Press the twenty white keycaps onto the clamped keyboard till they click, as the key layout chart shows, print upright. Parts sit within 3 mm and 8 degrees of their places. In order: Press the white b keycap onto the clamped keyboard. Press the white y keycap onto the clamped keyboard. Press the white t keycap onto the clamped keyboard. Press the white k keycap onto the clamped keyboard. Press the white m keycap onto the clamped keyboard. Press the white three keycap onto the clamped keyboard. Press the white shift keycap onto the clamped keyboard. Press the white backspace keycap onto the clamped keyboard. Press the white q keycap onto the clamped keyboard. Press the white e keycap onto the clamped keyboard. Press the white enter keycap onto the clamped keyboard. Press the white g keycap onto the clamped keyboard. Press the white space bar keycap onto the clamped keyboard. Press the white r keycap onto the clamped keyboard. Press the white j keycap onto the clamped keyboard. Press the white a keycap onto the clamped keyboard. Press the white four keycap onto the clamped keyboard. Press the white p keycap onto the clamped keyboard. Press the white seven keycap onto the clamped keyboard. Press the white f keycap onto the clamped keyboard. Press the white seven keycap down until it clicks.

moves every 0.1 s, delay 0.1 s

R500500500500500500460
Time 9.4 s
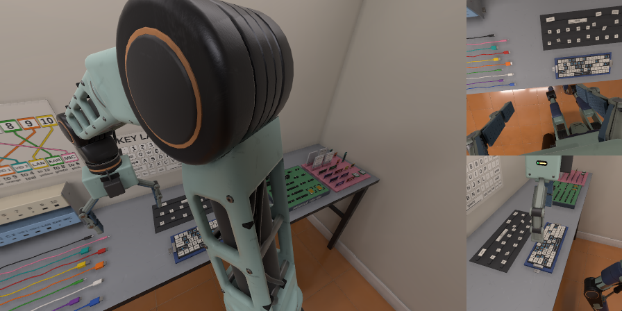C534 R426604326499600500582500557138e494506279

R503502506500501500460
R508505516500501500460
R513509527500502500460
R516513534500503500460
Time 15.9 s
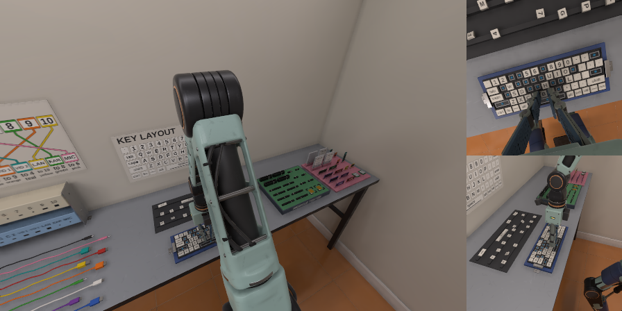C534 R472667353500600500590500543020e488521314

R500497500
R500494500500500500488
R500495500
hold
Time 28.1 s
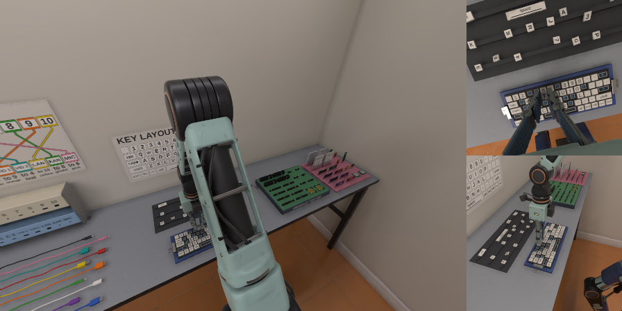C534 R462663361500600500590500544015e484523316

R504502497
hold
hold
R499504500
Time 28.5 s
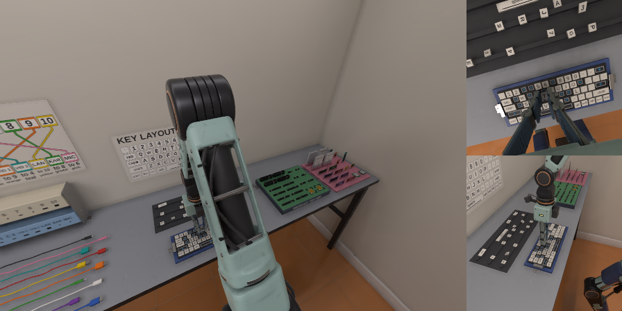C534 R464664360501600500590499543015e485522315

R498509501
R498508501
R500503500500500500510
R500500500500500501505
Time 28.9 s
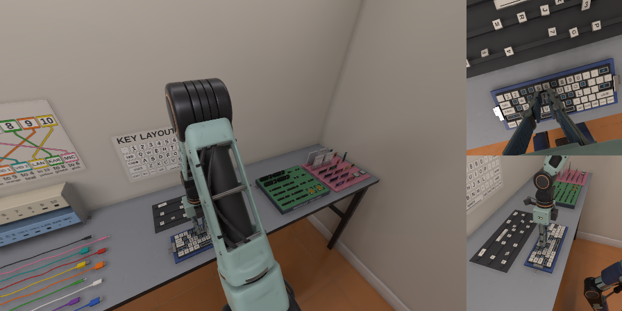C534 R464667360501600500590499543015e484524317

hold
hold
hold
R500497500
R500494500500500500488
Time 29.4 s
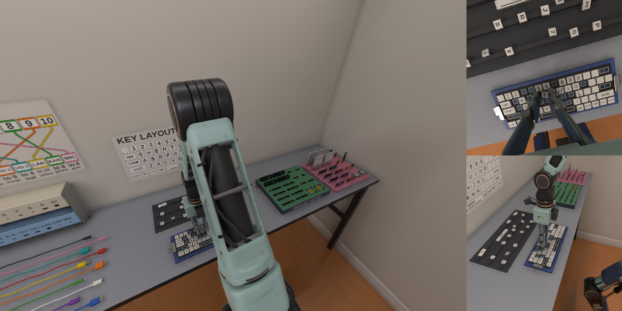C534 R464667360500600500590500543020e484524317

R500495500
hold
hold
R501501500
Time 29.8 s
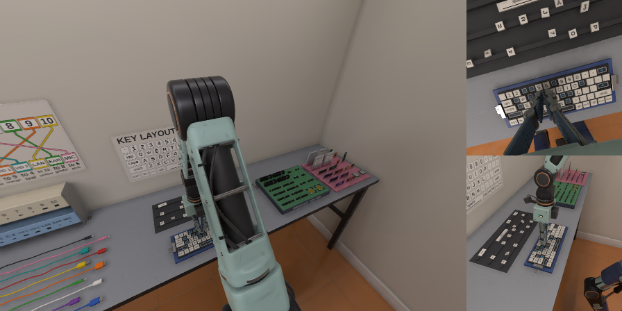C534 R464665360500600500590500543007e485523316

R501508499
R500515499
R500512500
hold
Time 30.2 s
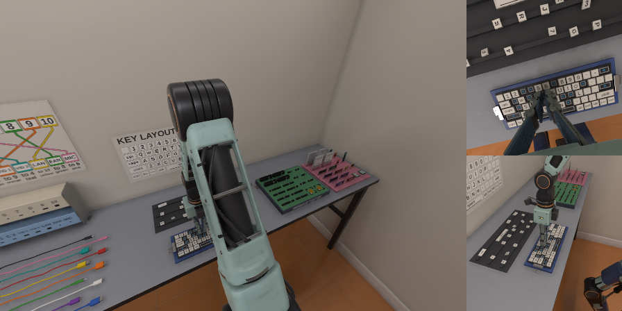C534 R463667360500600500590500543007e484524318

hold
R500500500
R499491501500500500523
R498484504
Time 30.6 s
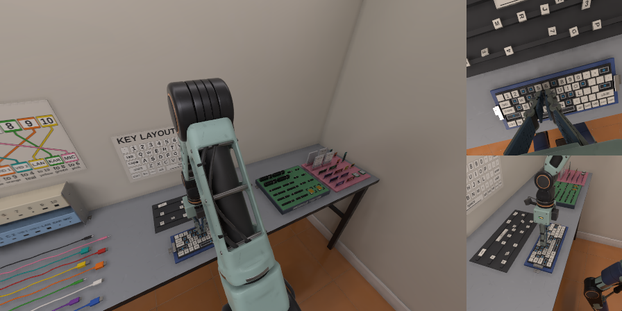C534 R464667360500600500590500543007e485524317

R498483506
R499490505
hold
hold
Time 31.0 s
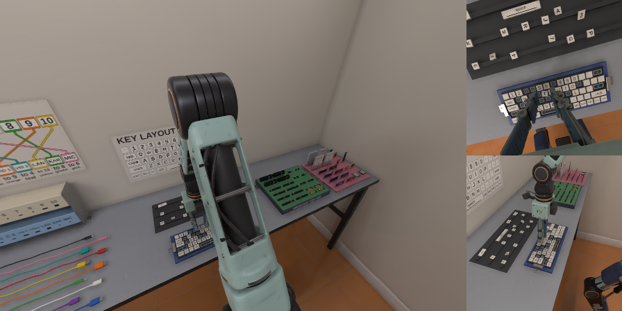C534 R463661361500600500590500543030e486521314

R499500500
hold
R500500500
R501502499500502500479
R502506497500504499500
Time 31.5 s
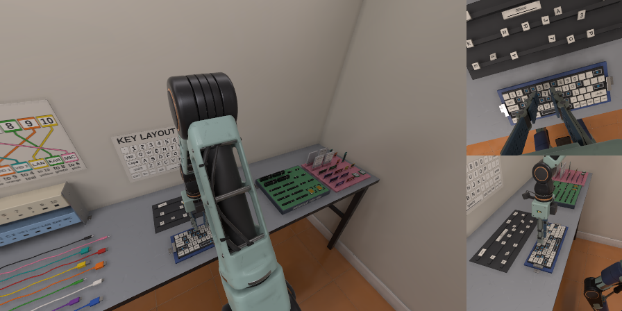C534 R463661361500600500590500543030e486521314

R502510496500506499500
R501511495500507500500
R501510496500505500500
R501509498500502500500
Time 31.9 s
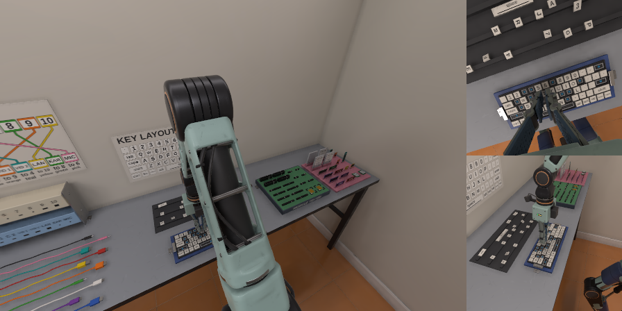C534 R464665360500600500594500535008e484523315

R500506500
hold
R500502500500499500500
R500502500500497500500
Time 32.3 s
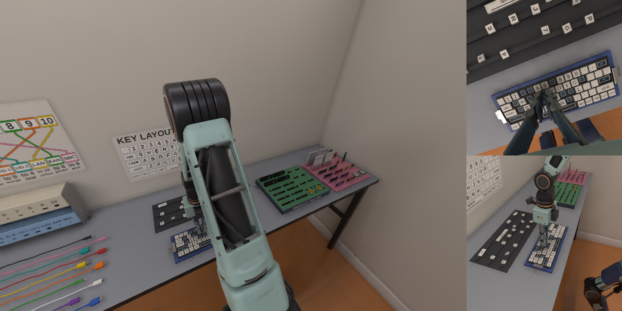C534 R464667360500600500594500534008e483524317

R500502500500496500500
R500502500500496500500
R500502500500495500500
R500502500500495500500
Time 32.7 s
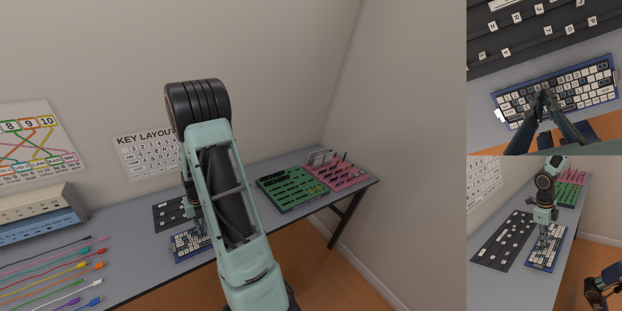C534 R464667360500600500593500538008e484524317

R500502500500496500500
hold
R500504500
R500509499
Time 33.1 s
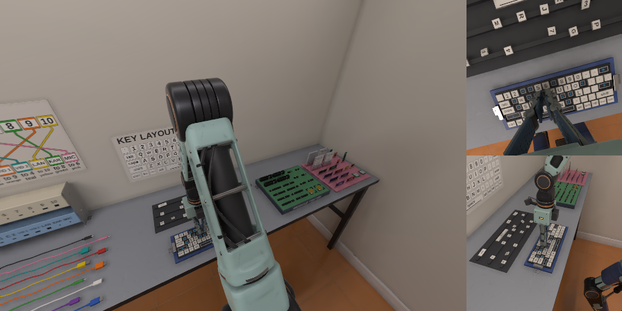C534 R464667360500600500590500543008e484524317

R500511499
R500511499499500500500
hold
R500510499499500500497
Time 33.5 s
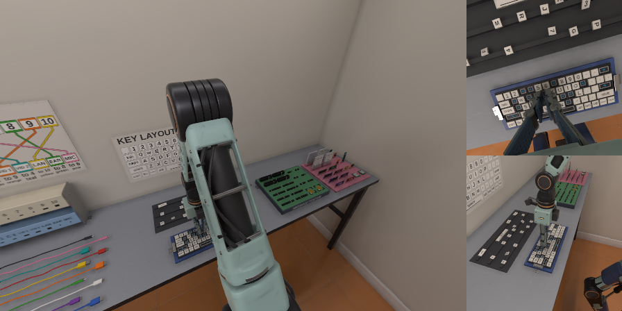C534 R464668360500600501590500543008e484524318

hold
hold
R500511500499500499500
R501509500
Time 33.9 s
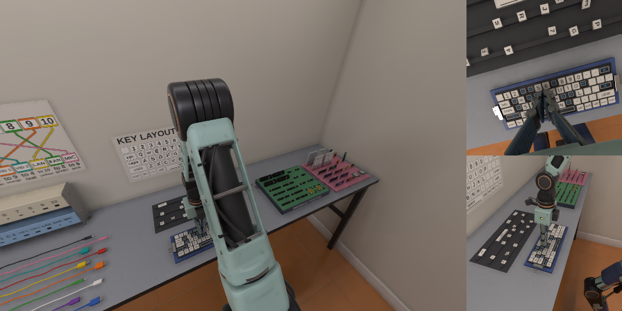C534 R464668360499600501590500543002e484524318

R501509500
hold
hold
R501499500
R499489501499500500519
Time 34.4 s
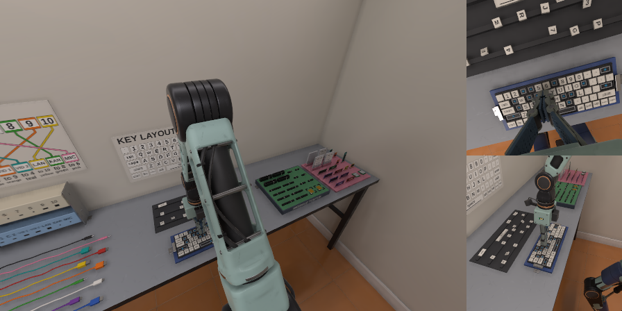C534 R464668360500600500590500543000e484524318

R489484506500500500500
R476486511
R463490517500501499500
R458491519500502500500
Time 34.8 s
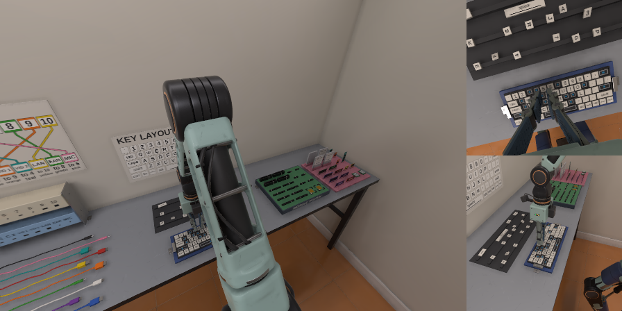C534 R458663362500600500590500543020e483523315

R455492520
R455495520500501500500
R454499521500501500500
R455501521501502500500
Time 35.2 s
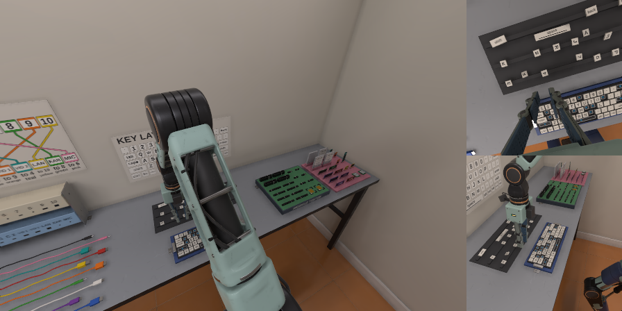C534 R439659370501600499591500541025e474529318

R457504520501502501500
R457506519
R463508516500501501500
R473507512
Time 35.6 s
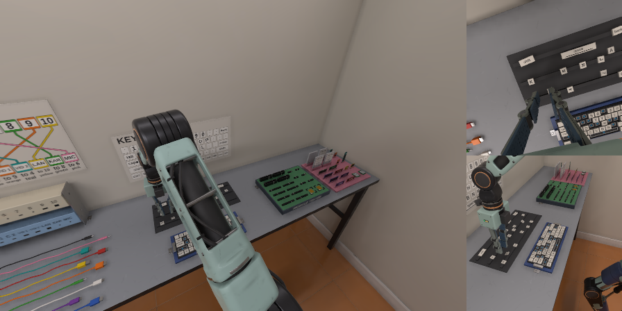C534 R420660379501600499592500539025e464541323

R486504506
R496501502
hold
hold
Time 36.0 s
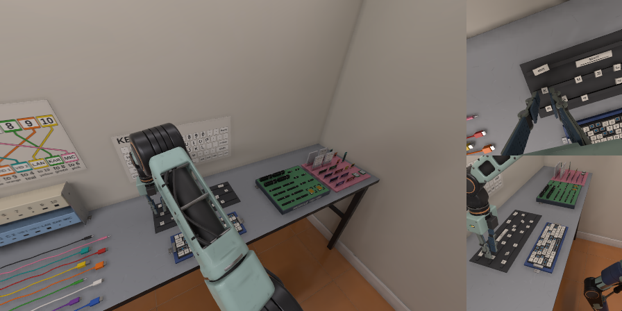C534 R412662382500600499592500538025e460547325

hold
R501508501
R502515501501499500500
R501516501
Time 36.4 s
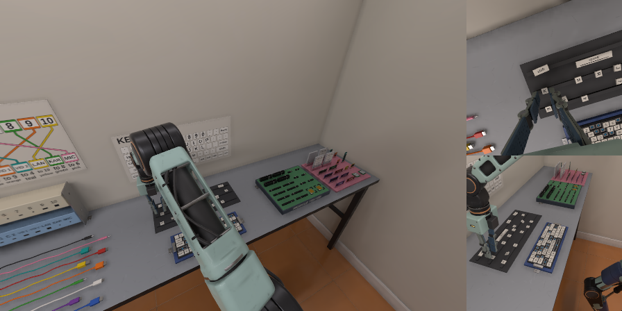C534 R412663382500600499592500538025e460548325

R500511500500499500500
R500506500
R500502500
R500501500
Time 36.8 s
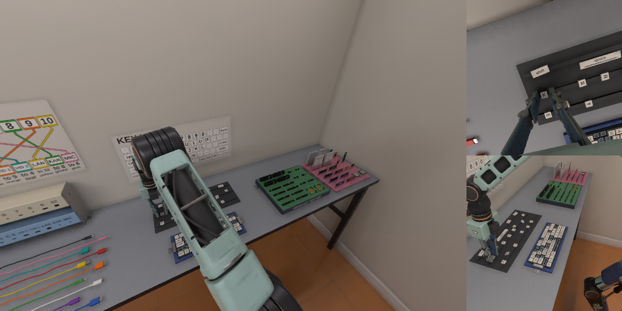C534 R413668383500600500592500539025e459550326

hold
R500501500500500500486
hold
hold
